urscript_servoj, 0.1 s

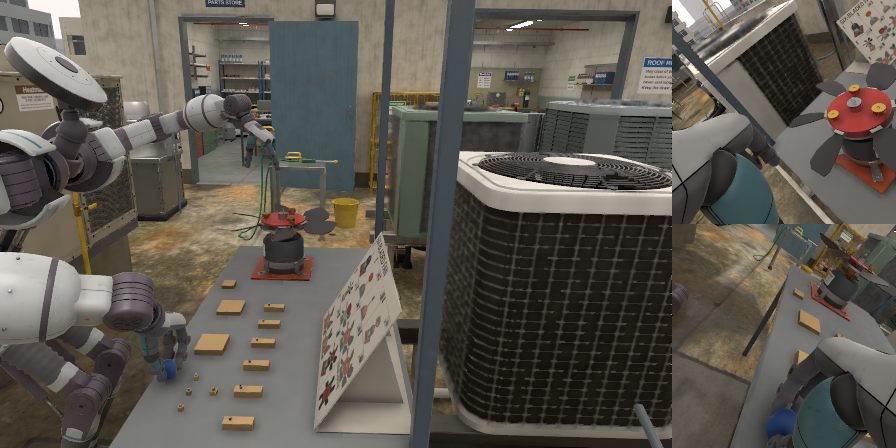R joints 127 97 -113 117 116 -55 -68, 478 -455 38, 0 0 -100, 29 96 0, 24, tips 21 35 153, 34 78 155, 9 80 154. L joints 148 82 -100 114 97 -67 6, 645 406 327, -1 -2 -100, -89 45 0, 78, tips 22 9 153, 22 -124 154, 8 -54 93. Torso joints 378. Base. Camera 753 -1294 637, 10 94 -31, 99 -10 2
servoj([2.2153, 1.7003, -1.9779, 2.0428, 2.0272, -0.9633, -1.1786]) # right
rq_move(204) # right
set_thumb([0.021, 0.035, 0.153]) # right
set_index([0.034, 0.078, 0.155]) # right
set_middle([0.009, 0.080, 0.154]) # right
servoj([2.5891, 1.4373, -1.7507, 1.9888, 1.6971, -1.1627, 0.1121]) # left
rq_move(89) # left
set_thumb([0.022, 0.009, 0.153]) # left
set_index([0.022, -0.124, 0.154]) # left
set_middle([0.008, -0.054, 0.093]) # left
set_torso([0.378])
set_base([0.000, 0.000, 0.0000])

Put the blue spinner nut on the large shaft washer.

servoj([2.2266, 1.6447, -1.9269, 2.0926, 2.0039, -0.9716, -1.0657]) # right
rq_move(236) # right
set_thumb([0.023, 0.052, 0.148]) # right
set_index([0.033, 0.070, 0.153]) # right
set_middle([0.008, 0.071, 0.151]) # right
servoj([2.5533, 1.4304, -1.7581, 1.9639, 1.7261, -1.0985, 0.1798]) # left
rq_move(107) # left
set_thumb([0.022, 0.003, 0.153]) # left
set_index([0.022, -0.117, 0.155]) # left
set_base([0.000, 0.000, 0.0002])
